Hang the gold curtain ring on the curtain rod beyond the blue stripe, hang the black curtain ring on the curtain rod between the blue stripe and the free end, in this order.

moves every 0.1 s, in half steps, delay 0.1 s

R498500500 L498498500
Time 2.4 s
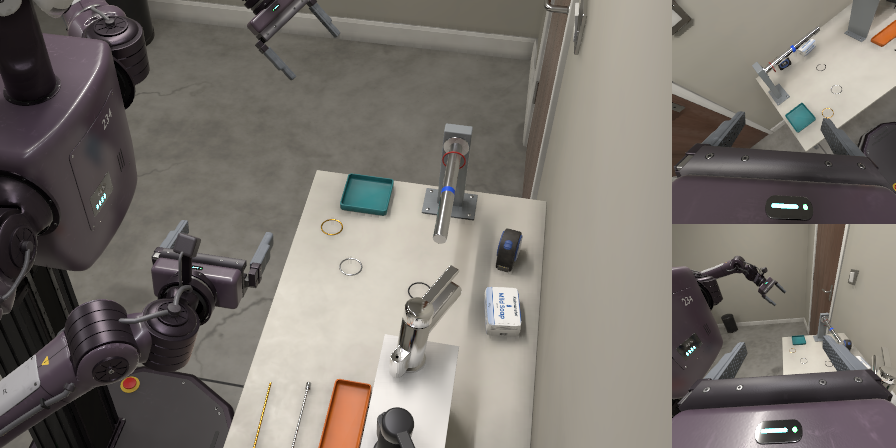C546 R461717455522521595597498478110e374736376 L488746597566567465430538439110e368713623

L508500499
L524502497498496500496
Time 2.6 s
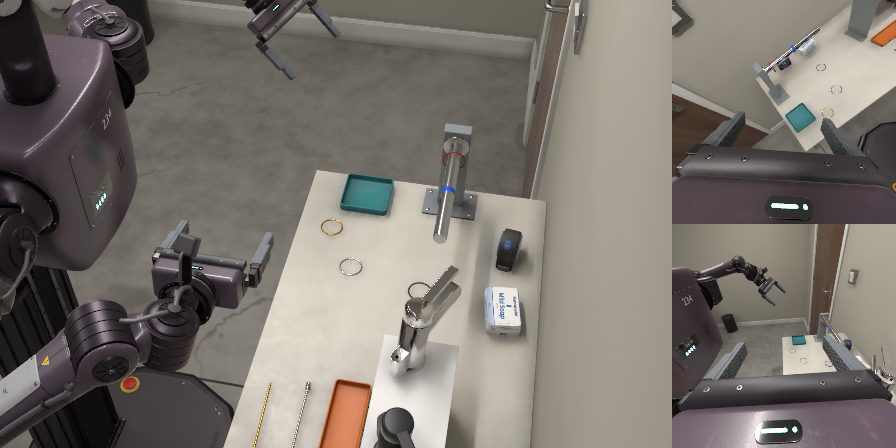C546 R461718455522521595597498478110e374736376 L489746597566567465430538439110e368713623

L546504495498494500500
R498498500 L568508493496492498494
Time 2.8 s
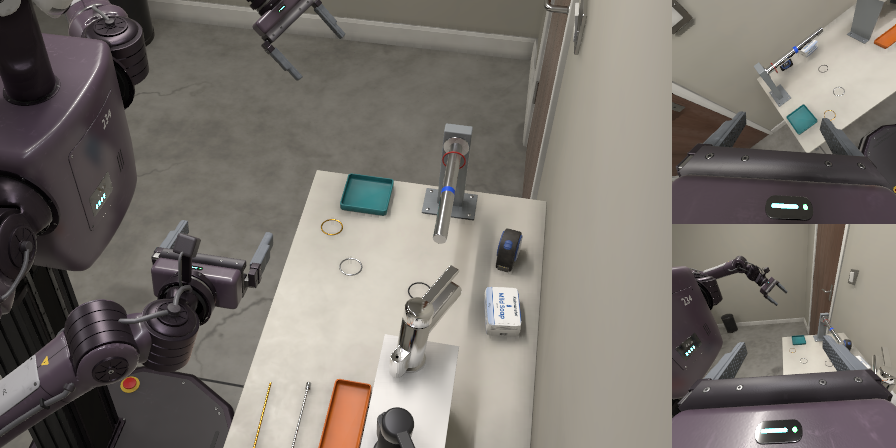C546 R460718455522521595597498478110e374736376 L492747597567566466431537438106e370712625

L583512491494488499500
L595512490494484499495e596506528
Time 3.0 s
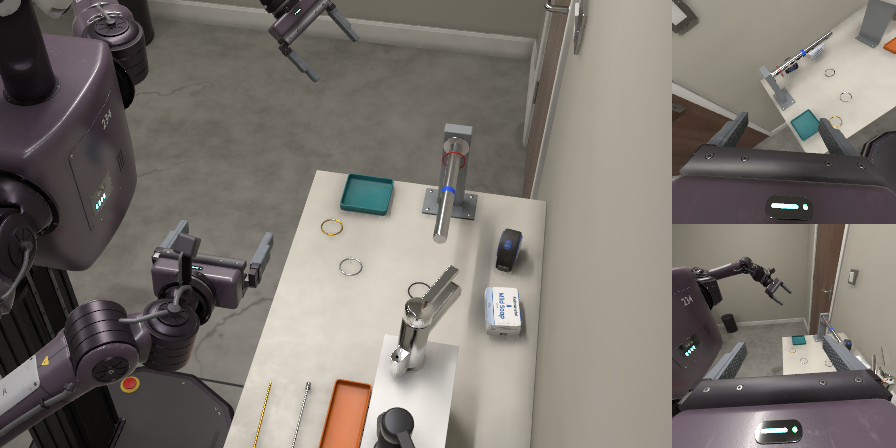C546 R461717455522521595597498478110e374736376 L499748596567566466432536436102e377712628

L599518485494482499500
L596526479492478499494
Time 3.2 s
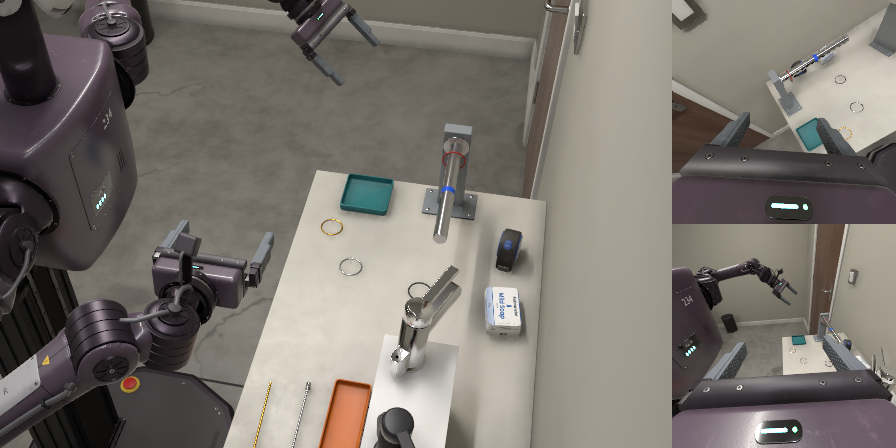C546 R461717455522522595597498478110e374736376 L512750595570565469437534430097e388712631

L582540473490472499500
L563554465488468497496
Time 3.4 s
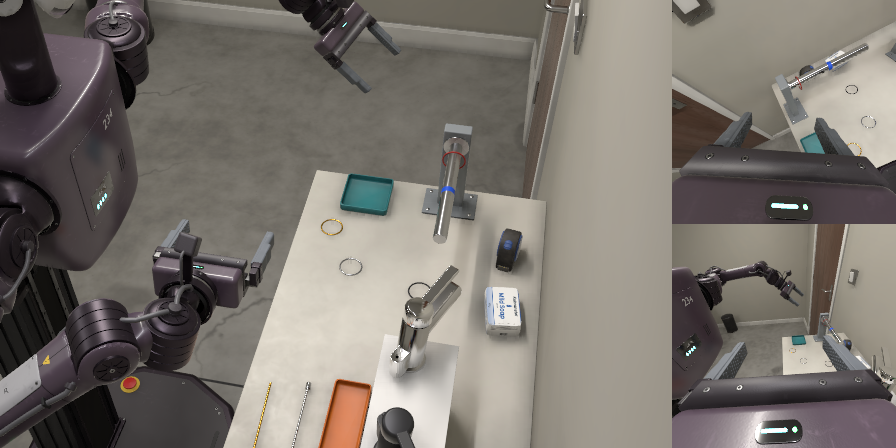C546 R461717455522522595597498478110e374736376 L523754592572564473444531423091e399712633

L534562460488466497500
L501570458486464498496
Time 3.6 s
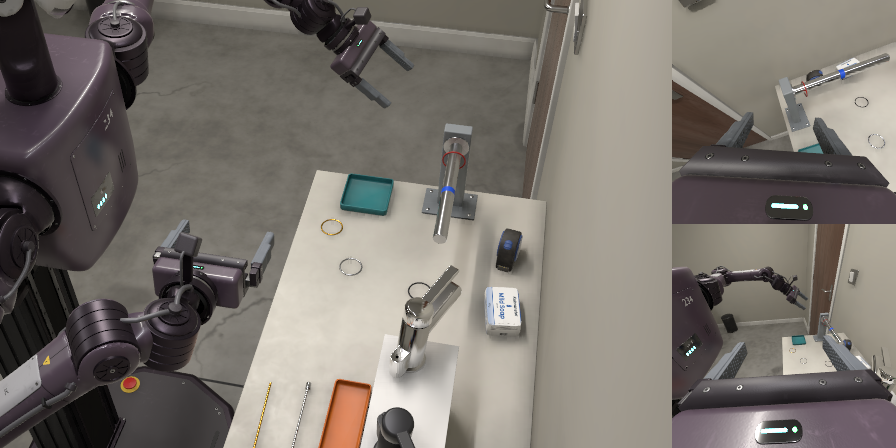C546 R461717455522522595597498478110e374736376 L529761588575562479454528416087e406713633

L473574457486464498500
L453574457488466497500
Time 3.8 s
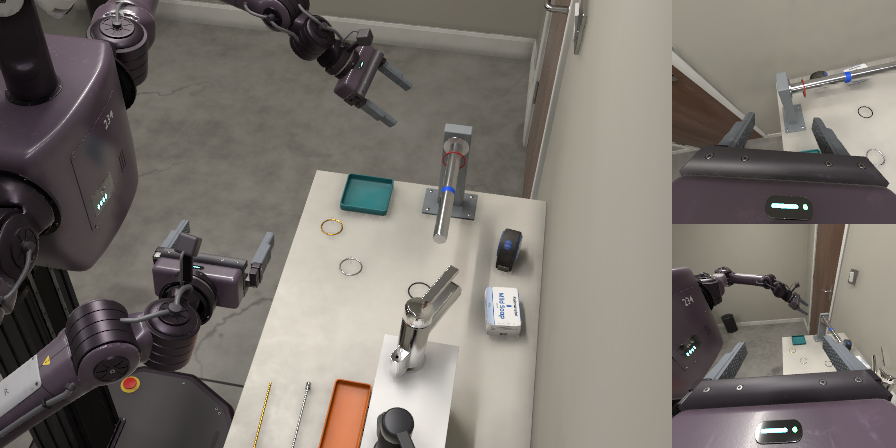C546 R461717455522522595597498478110e374736376 L529769583578561487466523409083e410713633

L441572458488468497500
L435570459488470499495
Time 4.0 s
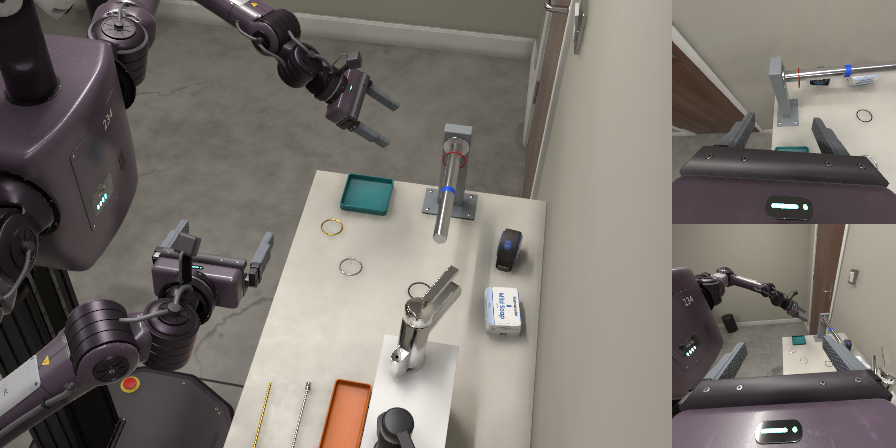C546 R461717455522521595597498478110e374736376 L523777579580560494478519404083e412713633

L431568461488472499500
L431566461488474499500
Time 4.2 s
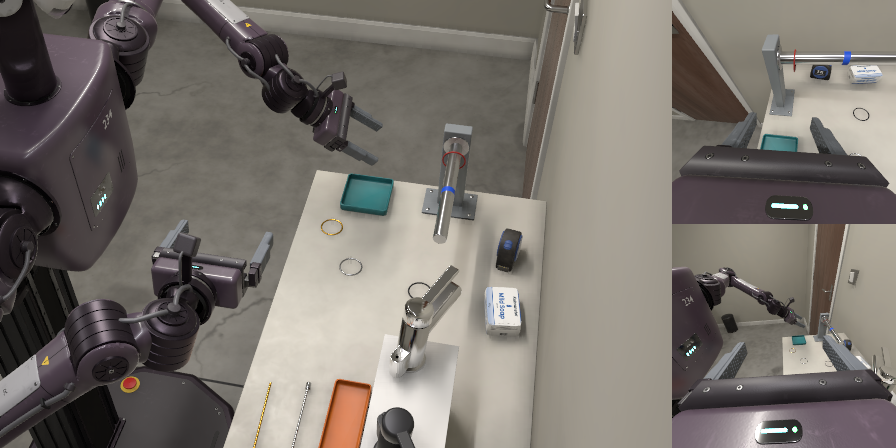C546 R461717455522521595597498478110e374736376 L516785574580560500489514402078e414713633

L436560467490476499500
L445550472492480499500
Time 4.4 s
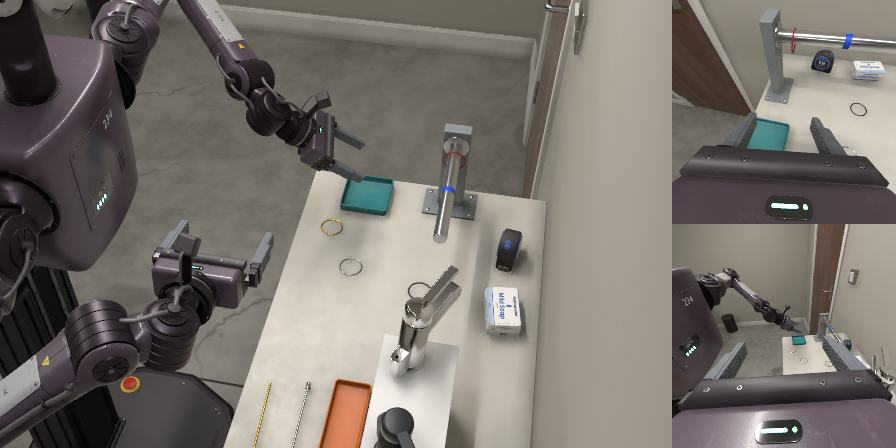C546 R461717455522521595597498478110e374736376 L509792570580560505499510400078e418715632

L453544475494482499500
L457542477494484499495
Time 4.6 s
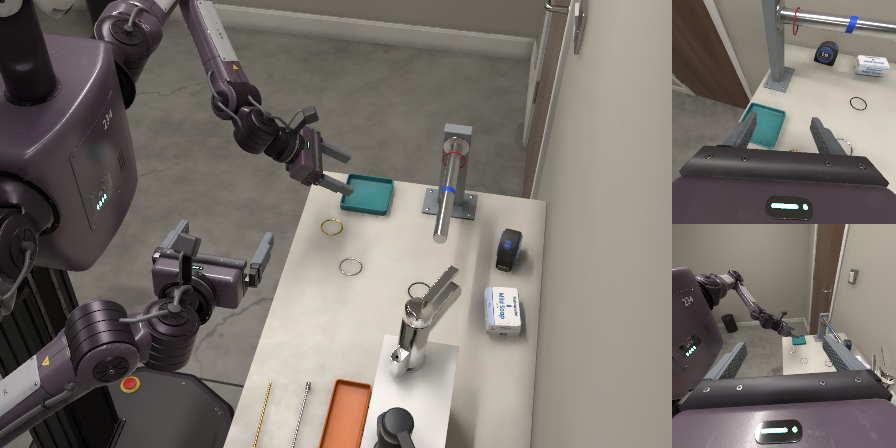C546 R461717455522521595597498478110e374736376 L503798567580560509507507400078e423718631

L462542480494484499500e576562463
L466540482494484497500
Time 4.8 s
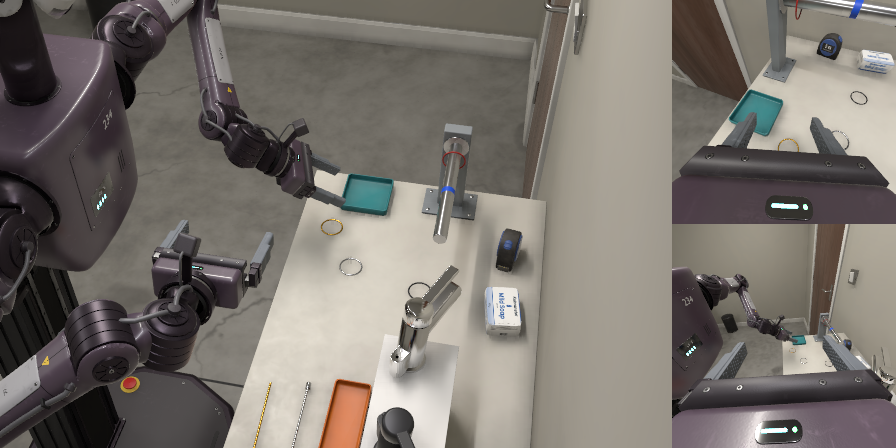C546 R461717455522521595597498478110e374736376 L498803564579561513513505401078e429724629

L470542483494484497500e574584440
L483554490496486498500e539576453
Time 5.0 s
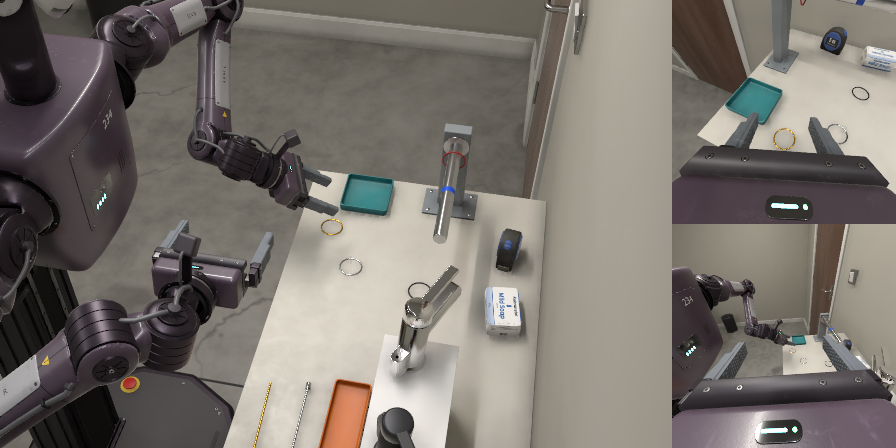C546 R461717455522521595597498478110e374736376 L494807562578561515518502402073e438731623

L500558496498490498500
L508542501
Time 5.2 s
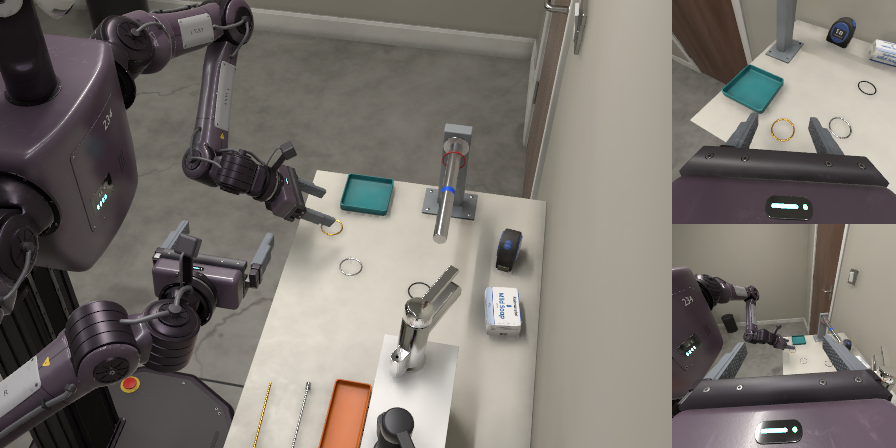C546 R461717455522521595597498478110e374736376 L493814561577561518522501403073e443740618

L510524501
L504510502
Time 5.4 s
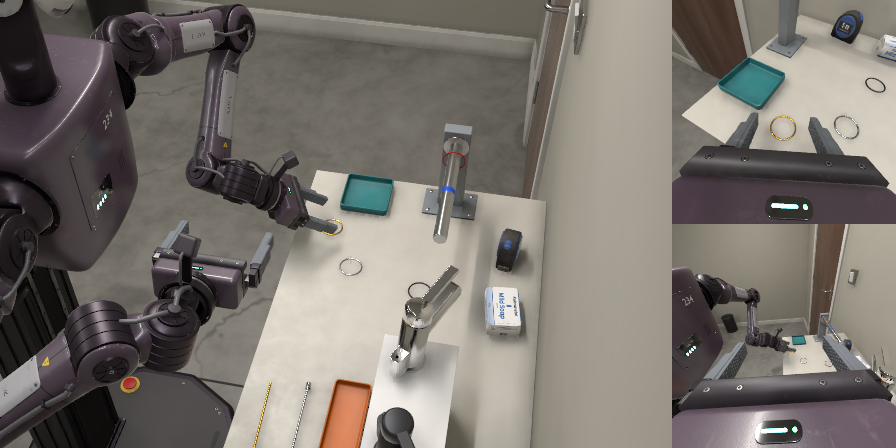C546 R461717455522521595597498478110e374736376 L494818561577560519524500403073e444743616

hold
hold
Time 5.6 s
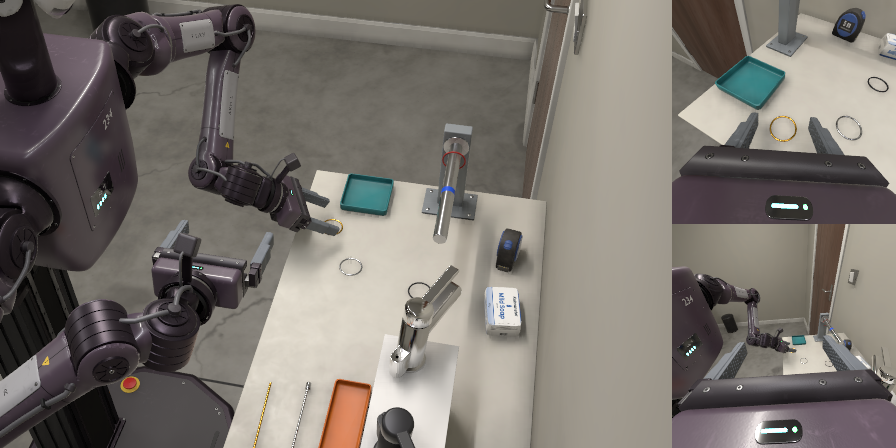C546 R461717455522521595597498478110e374736376 L495819561577560519524500403073e444743616

hold
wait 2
L498496500
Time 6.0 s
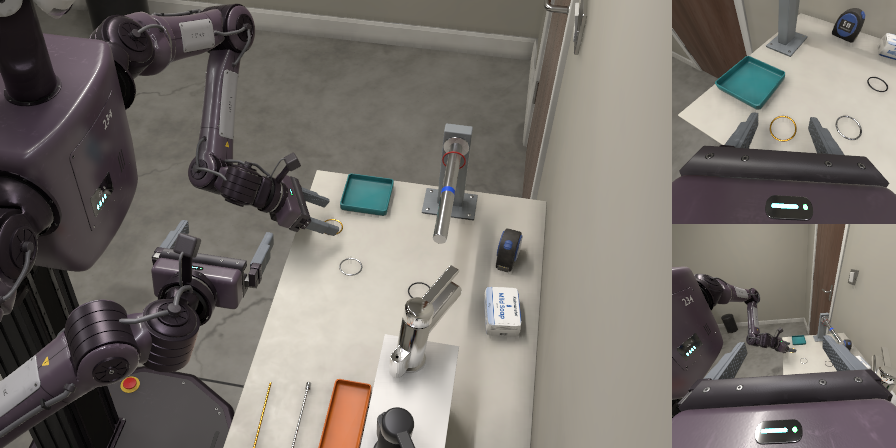C546 R461717455522521595597498478110e374736376 L495819561577560519524500403073e443743616

hold
hold
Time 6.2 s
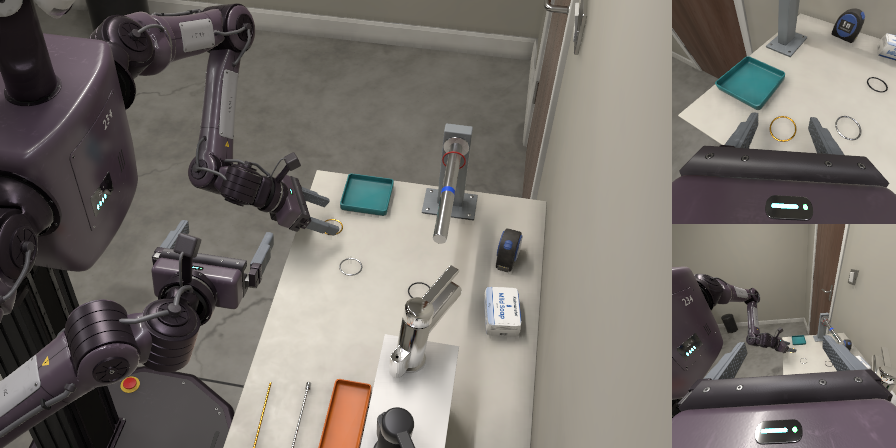C546 R461717455522521595597498478110e374736376 L495819561577560519524500403073e443743616

L498500500500500500494
L500508500
L504518502
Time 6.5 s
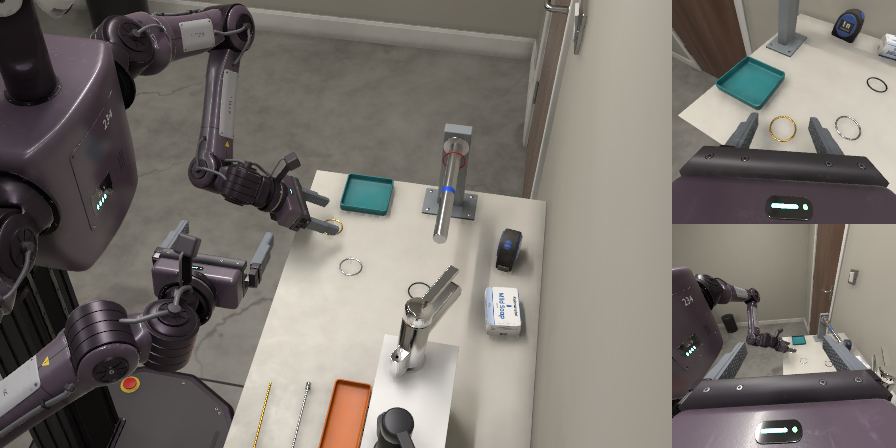C546 R461717455522521595597498478110e374736376 L495819561577560519524500403073e443743616

L506524501
L504524502
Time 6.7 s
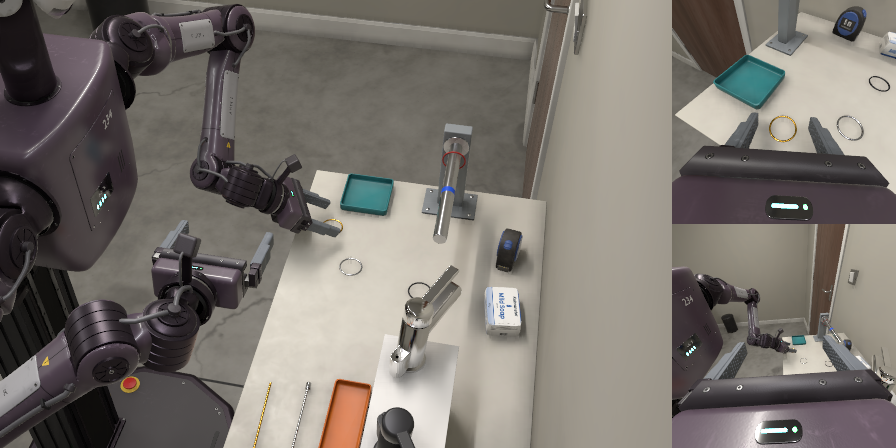C546 R461717455522521595597498478110e374736376 L495821561577560519524500403072e443743616

L502516502498500500496
L500510500
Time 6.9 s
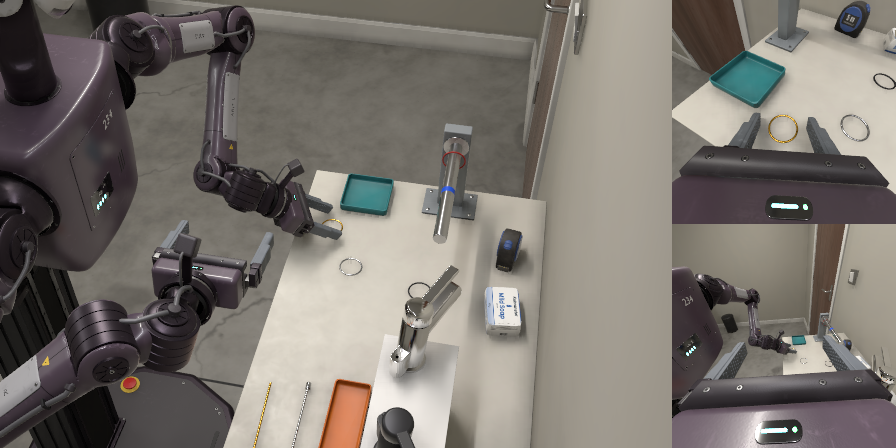C546 R461717455522521595597498478110e374736376 L496824562577560519524500403067e443744616

L498504500500500500500
hold
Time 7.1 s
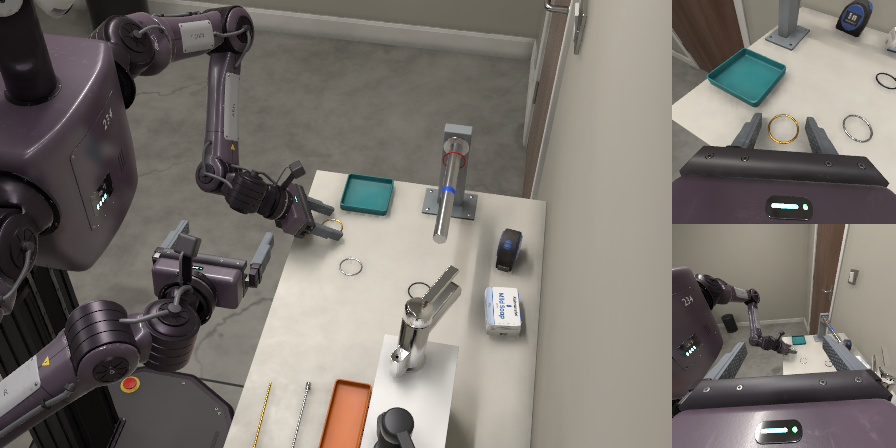C546 R461717455522521595597498478110e374736376 L497825562578560519524500403063e443744616

R498500500
L498504500500500500494
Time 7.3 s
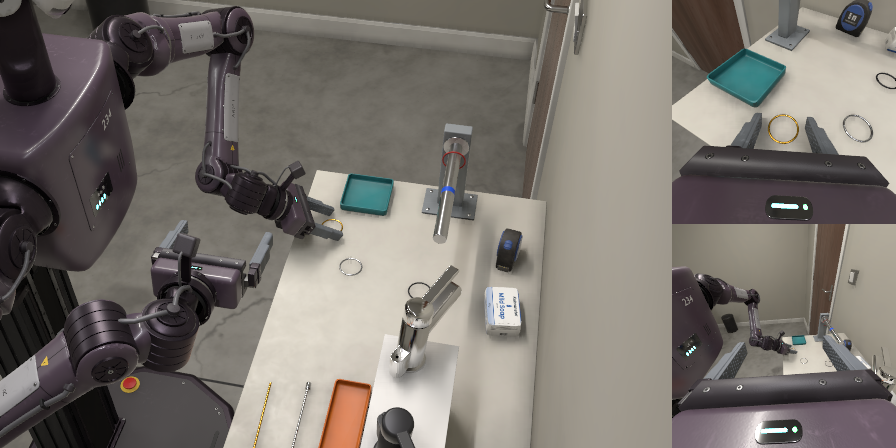C546 R460717455522521595597498478110e374736376 L497825562578560519524500403063e443744616

hold
L498504500500500502494
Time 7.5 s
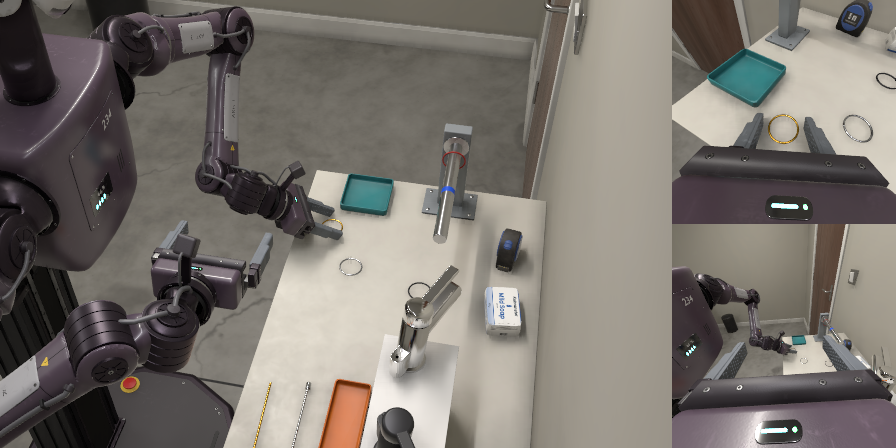C546 R460717455522521595597498478110e374736376 L497825562578560519524500403057e443744616

hold
L496504500500500500494
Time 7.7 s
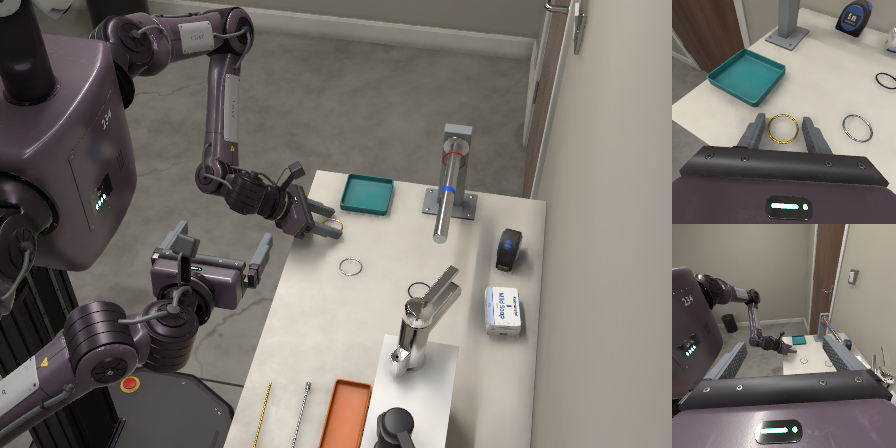C546 R460717455522521595597498478110e374736376 L497825562578560519524500403052e443744616

hold
L498504500500500502494
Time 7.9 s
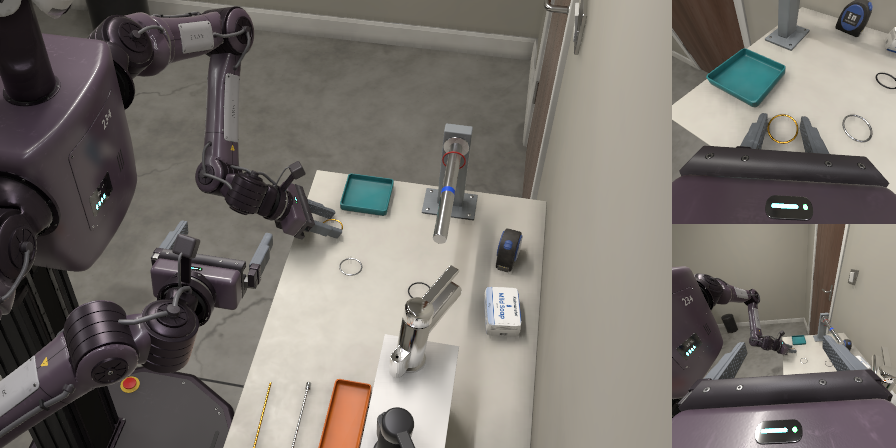C546 R460718455522521595597498478110e374736376 L497825562578560519524500403046e443744616

hold
hold
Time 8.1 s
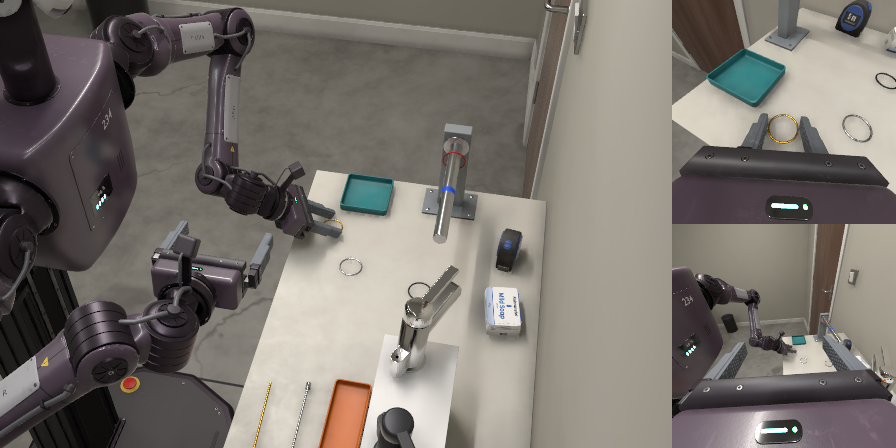C546 R460717455522521595597498478110e374736376 L497825562578560519524500403045e443744616

hold
L496484502500500500494
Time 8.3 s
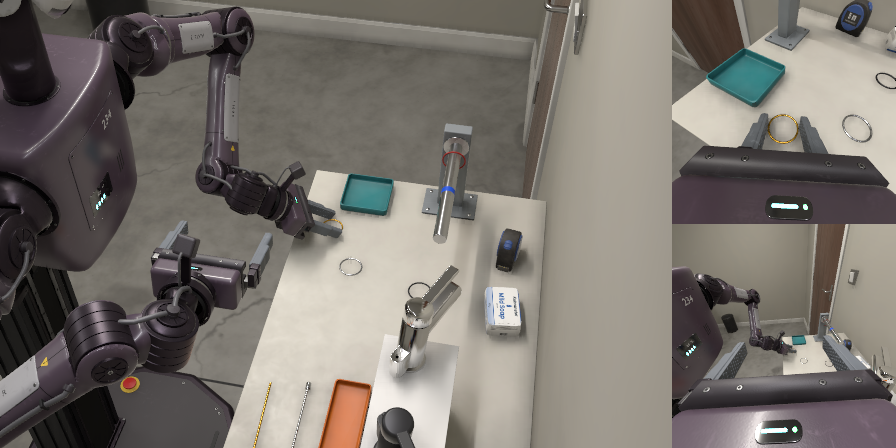C546 R460717455522521595597498478110e374736376 L497825562578560519524500403045e443744616

L498464500498500500500
L503440492492500501500
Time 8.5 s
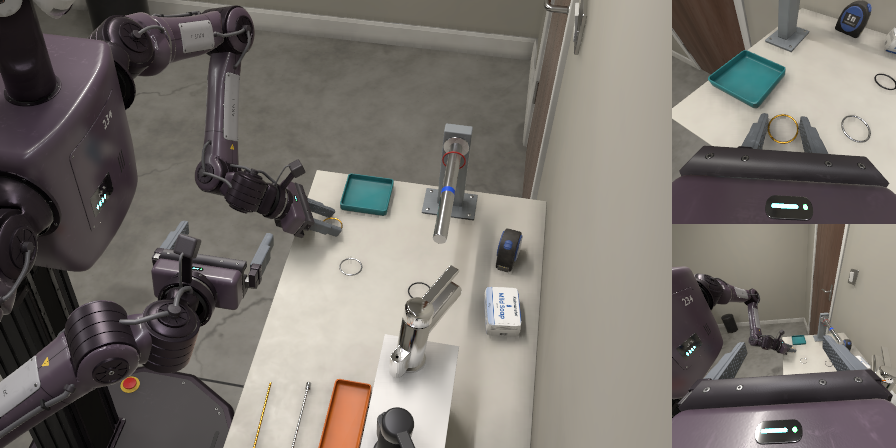C546 R461718455522521595597498478110e374736376 L497823562577560519524500403045e443744616

L508428483488500501500
L515444472482498502500
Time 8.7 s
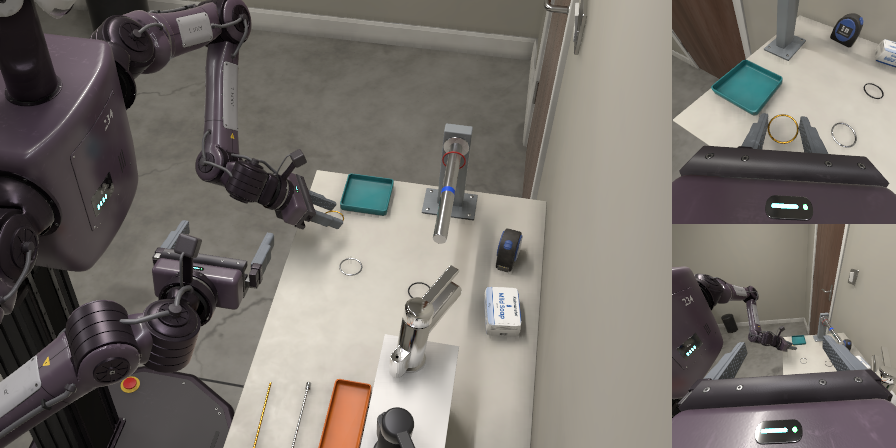C546 R461717455522521595597498478110e374736376 L498815560577561517524497403045e441740619

L518466466476498505500
L518476466472500505500e459476527
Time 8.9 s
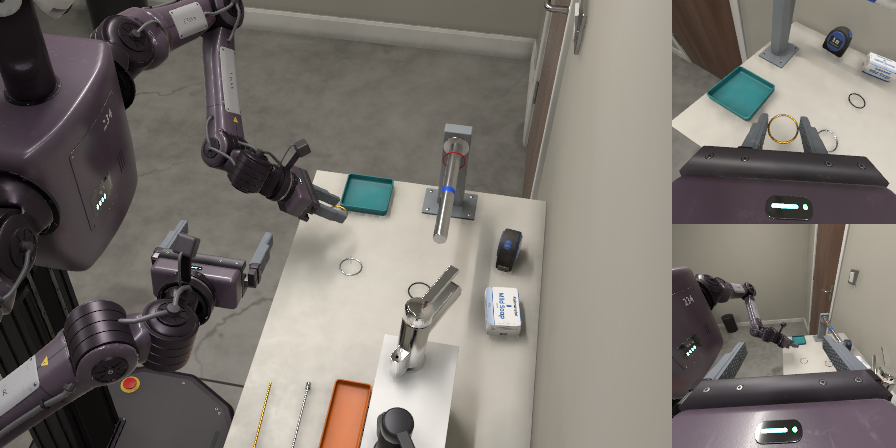C546 R460717455522521595597498478110e374736376 L500810557576563513525490404045e438735622

L518476464470500505500e471490515
L520478460468498505500
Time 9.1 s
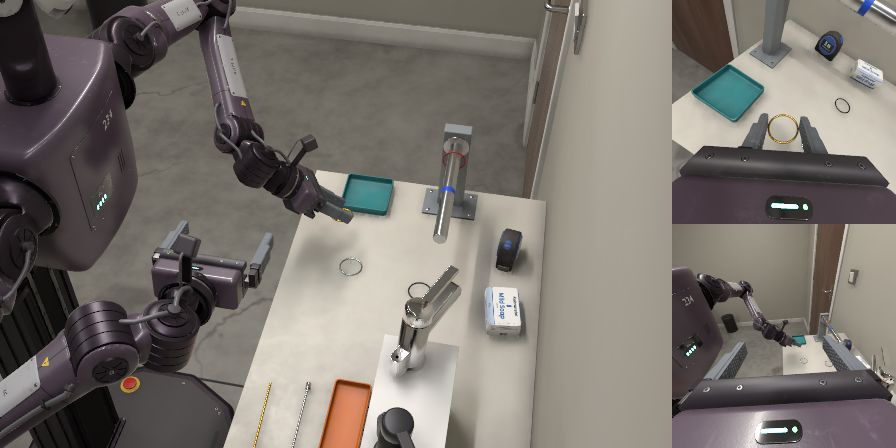C546 R461718455522521595597498478110e374736376 L503807553575565507526480405045e434733625

L525476457467498508500
L529474453465498508500
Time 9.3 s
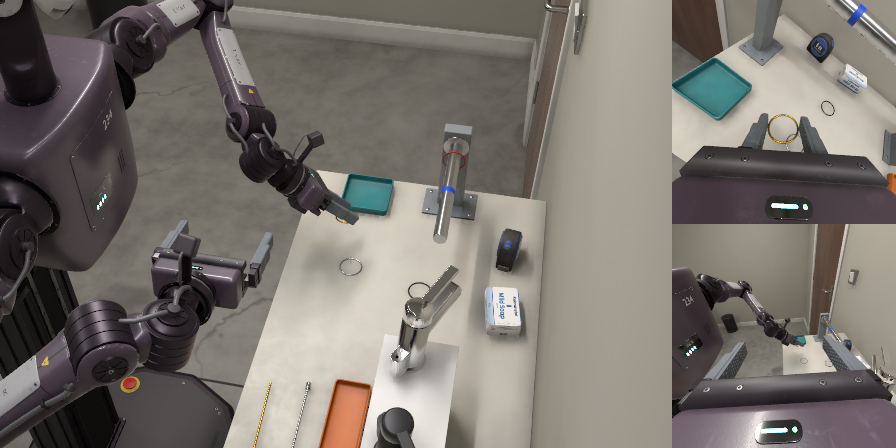C546 R460717455522521595597498478110e374736376 L505805548574567499527469409045e433732626

L529472451463496508500
L529470451461496508500
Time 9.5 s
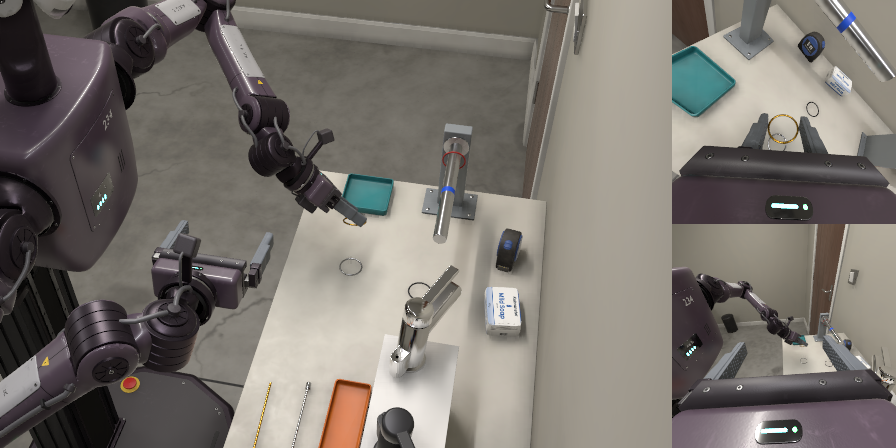C546 R461717455522521595597498478110e374736376 L509802543572569491529458414045e434733625

L531468450460496506500
L531468448462498506500
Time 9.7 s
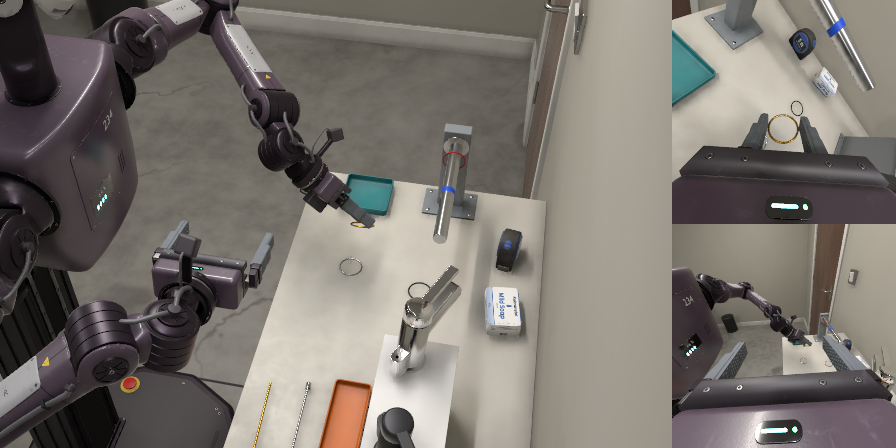C546 R461717455522521595597498478110e374736376 L513798537570569482532446422045e436734624

L531468448462498506500
L531466450462498506500
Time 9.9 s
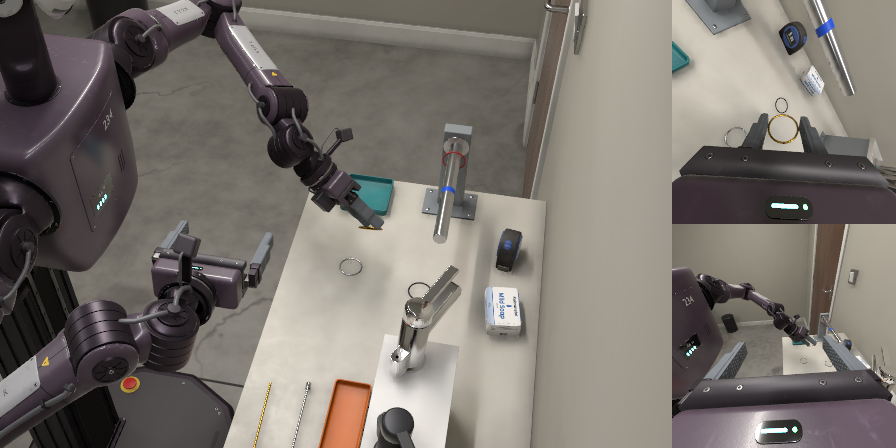C546 R461717455522521595597498478110e374736376 L516795531569567472534436431045e437735623

L533466450462498506500
L533466450462496506500
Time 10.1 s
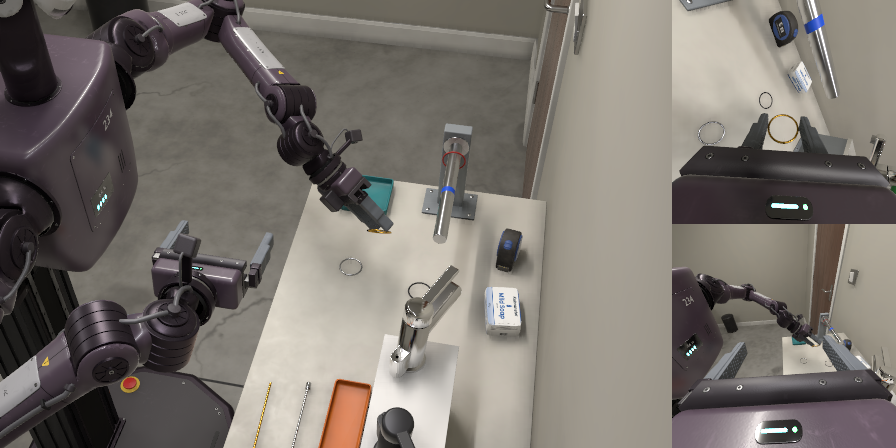C546 R461717455522521595597498478110e374736376 L520791526568564464537428441045e439737622

L531464450462496504500
L531464450460498504500
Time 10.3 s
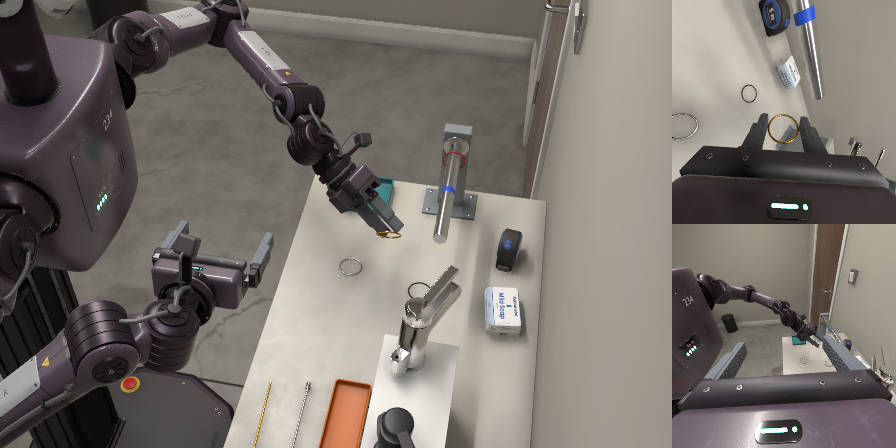C546 R461717455522521595597498478110e374736376 L524788520567560456539421453045e441739620

L535468454462498506500
L542476457462496506500
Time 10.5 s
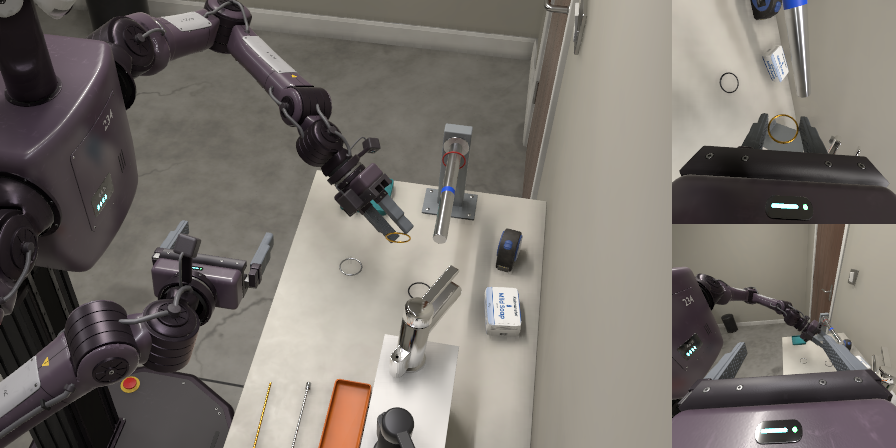C546 R461717455522521595597498478110e374736376 L528784514566554448541416465045e442741618

L551490468466496506500
L558508482472498503500
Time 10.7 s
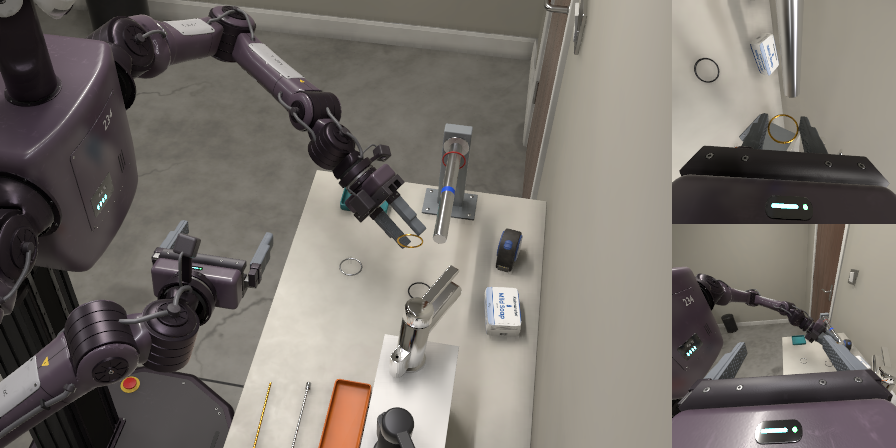C546 R461717455522521595597498478110e374736376 L533782510565548442544413478045e444744615

L549514491480498502500e517520474
L532512498488498501500
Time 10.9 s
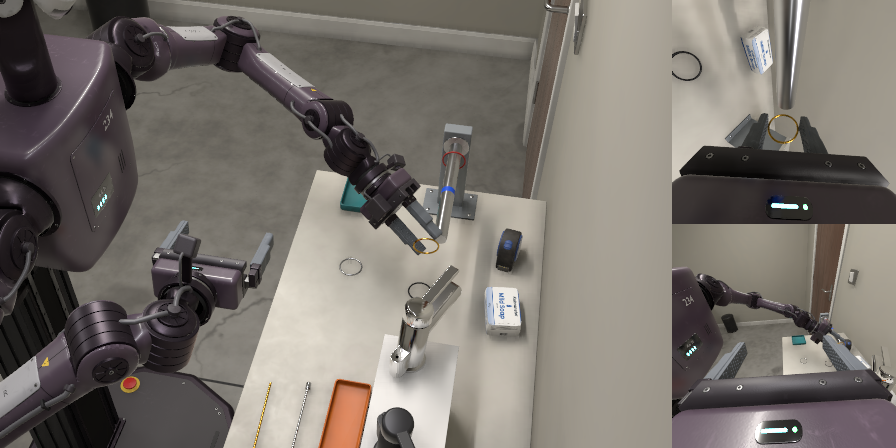C546 R461717455522521595597498478110e374736376 L538783508565544438545412485045e446748612

L516506502
hold
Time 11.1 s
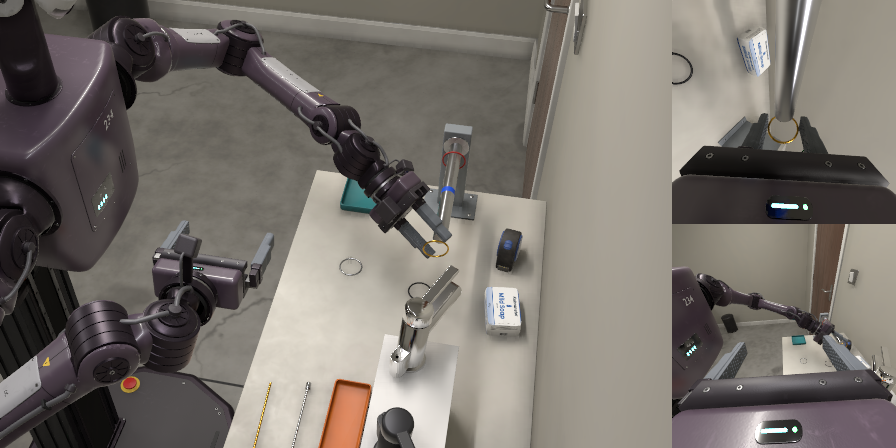C546 R461718455522521595597498478110e374736376 L543785508565541436546412490045e448749610

hold
hold
